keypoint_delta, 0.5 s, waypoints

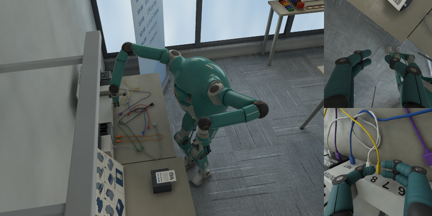R -434 1509 1687, -14 89 43, 21 45 -87, 12, tips 0 -14 129, 12 15 130, -12 15 130. L 157 1326 1036, -4 100 4, -62 -5 78, 30, tips 0 24 145, 12 -23 146, -12 -23 146. Base. Camera 2312, -3 69 73, 100 5 0

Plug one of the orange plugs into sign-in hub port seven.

R520451519528539402528512405t500499501i500500500m500499501 L500500500503500497497500504t500500500i500500500m500499500
